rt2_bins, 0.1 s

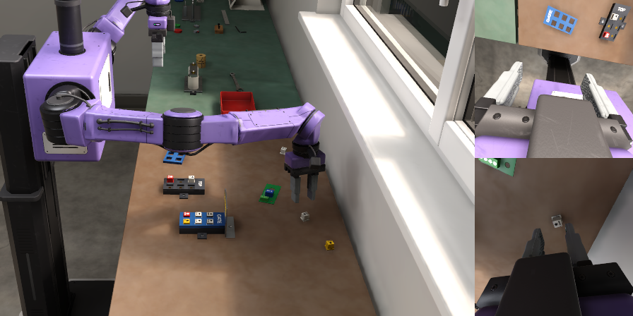R 662 -224 70, 4 -12 -99, 96 29 1, 36. L 269 118 321, 0 0 -100, 0 -100 0, 94. Base. Camera 374 -1512 931, 7 86 -50, 100 -6 5

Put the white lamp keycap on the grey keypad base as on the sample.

0 127 127 126 133 127 97 158 128 128 128 128 128 128 0 128 128 128
